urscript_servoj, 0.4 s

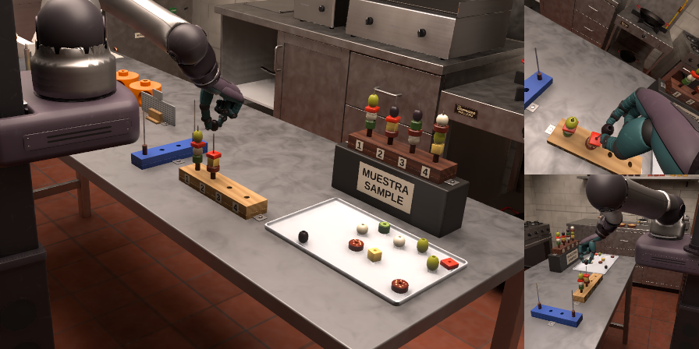R joints -69 80 -74 141 136 78 -84, 393 78 168, -2 21 -98, 99 11 0, 6, tips 15 32 124, 16 61 125, 7 45 63, -10 43 56, -22 42 51. Torso joints 858. Base. Camera -319 -1090 657, 54 74 -41, 82 -57 5
servoj([-1.2098, 1.3961, -1.2918, 2.4692, 2.3703, 1.3692, -1.4685])
rq_move(238)
set_thumb([0.015, 0.032, 0.124])
set_index([0.016, 0.061, 0.125])
set_middle([0.007, 0.045, 0.063])
set_ring([-0.010, 0.043, 0.056])
set_little([-0.022, 0.042, 0.051])
set_torso([0.858])
set_base([0.000, 0.000, 0.0000])

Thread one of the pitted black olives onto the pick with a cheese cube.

servoj([-1.2139, 1.3957, -1.2886, 2.4668, 2.3736, 1.3644, -1.4662])
rq_move(255)
set_thumb([0.016, 0.040, 0.122])
set_index([0.017, 0.053, 0.123])
set_ring([-0.011, 0.043, 0.055])
set_little([-0.021, 0.041, 0.051])
set_base([0.000, 0.000, 0.0001])
